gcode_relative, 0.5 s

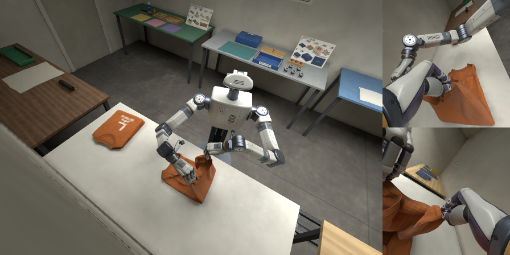R 648 -146 272, 25 47 -85, 40 75 53, 0, tips 15 39 124, 22 52 126, 2 48 125, -12 47 122, -28 49 109. L 464 -87 266, 1 -19 -98, -8 98 -19, 0, tips 16 -38 125, 21 -53 126, 4 -50 127, -13 -47 121, -28 -49 109. Base. Camera 1034 -132 1183, -63 -9 -77, -22 97 7

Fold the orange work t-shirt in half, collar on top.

T1 G91 G1 X-14.2 Y-42.0 Z-36.3 A3.5 B-1.5 C-0.8 S0.0
T2 G91 G1 X-16.1 Y-41.3 Z-36.1 A0.6 B0.1 C0.1 S0.0
